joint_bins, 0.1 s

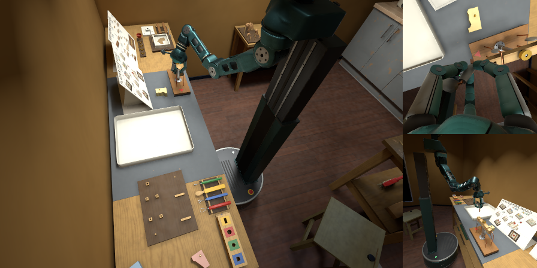R joints 66 41 75 46 -113 88, 363 -439 1042, 12 -12 -99, -74 -67 -1, 14, tips 0 -14 152, 14 8 152, -14 8 152. Torso joints 788. Base. Camera 566 597 1863, -21 -54 -82, -96 29 6

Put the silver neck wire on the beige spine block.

132 140 104 124 131 114 0 128 129 128 128 128 128 128 128 128 128 128 128 128
